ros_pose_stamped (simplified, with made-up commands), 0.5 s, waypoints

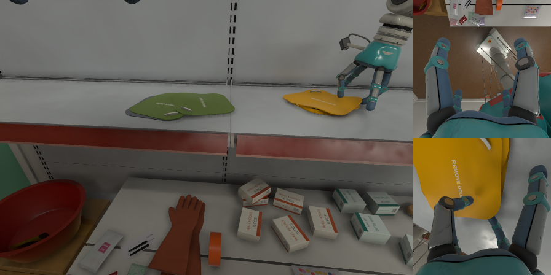R 299 -666 1006, 16 12 -98, -79 -58 -20, 41, tips 0 -30 123, 90 0 113, 0 25 124, -90 0 114. L 348 -67 1201, 0 0 -100, 0 -100 0, 126, tips 0 73 123, 73 0 123, 0 -73 123, -73 0 123. Camera 146 -57 1180, 67 -55 -50, -63 -77 0
right_pose: {position: {x: 0.2989, y: -0.6663, z: 1.0058}, orientation: {x: -0.888, y: 0.449, z: -0.044, w: 0.089}}
right_gripper: {position: 0.0414}
right_thumb: {thumb_x: 0.0000, thumb_y: -0.0296, thumb_z: 0.1229}
right_index: {index_x: 0.0901, index_y: 0.0000, index_z: 0.1133}
right_middle: {middle_x: 0.0000, middle_y: 0.0253, middle_z: 0.1238}
right_ring: {ring_x: -0.0896, ring_y: 0.0000, ring_z: 0.1142}
left_pose: {position: {x: 0.3479, y: -0.0674, z: 1.2007}, orientation: {x: 1.000, y: 0.000, z: 0.000, w: 0.001}}
left_gripper: {position: 0.1261}
left_thumb: {thumb_x: 0.0000, thumb_y: 0.0727, thumb_z: 0.1231}
left_index: {index_x: 0.0728, index_y: 0.0000, index_z: 0.1231}
left_middle: {middle_x: 0.0000, middle_y: -0.0728, middle_z: 0.1231}
left_ring: {ring_x: -0.0728, ring_y: 0.0000, ring_z: 0.1231}

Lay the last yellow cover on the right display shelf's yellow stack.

right_pose: {position: {x: 0.2889, y: -0.6701, z: 1.0317}, orientation: {x: -0.888, y: 0.449, z: -0.043, w: 0.089}}
right_gripper: {position: 0.0623}
right_thumb: {thumb_x: 0.0000, thumb_y: -0.0380, thumb_z: 0.1230}
right_index: {index_x: 0.0961, index_y: 0.0000, index_z: 0.1088}
right_middle: {middle_x: 0.0000, middle_y: 0.0384, middle_z: 0.1231}
right_ring: {ring_x: -0.0976, ring_y: 0.0000, ring_z: 0.1074}
left_pose: {position: {x: 0.3480, y: -0.0674, z: 1.2007}, orientation: {x: 1.000, y: 0.000, z: 0.000, w: 0.001}}
